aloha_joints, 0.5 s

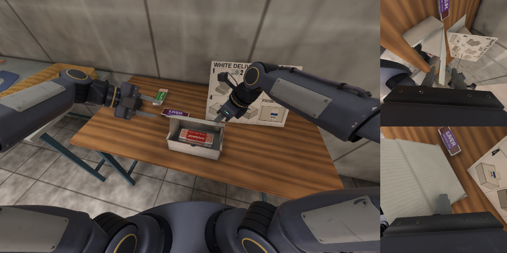R joints -41 3 -25 103 -3 62 -35, 412 -134 182, 22 32 -92, 76 -65 -5, 0. L joints -21 4 -21 101 40 68 29, 422 102 239, 17 -81 -56, 62 -35 70, 40. Torso joints 369. Base. Head -3 50. Camera 49 -4 579, 64 -3 -77, -5 -100 0
[-0.361, 0.068, -0.361, 1.768, 0.692, 1.194, 0.507, 0.36, -0.707, 0.048, -0.443, 1.803, -0.057, 1.089, -0.604, 0.00, 0.369, 0.000, 0.000, 0.000, -0.054, 0.873]

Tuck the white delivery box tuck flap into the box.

[-0.353, 0.083, -0.365, 1.749, 0.759, 1.237, 0.673, 0.36, -0.597, 0.277, -0.495, 1.434, 0.024, 1.395, -1.155, 0.00, 0.369, 0.000, 0.000, 0.000, -0.056, 0.873]
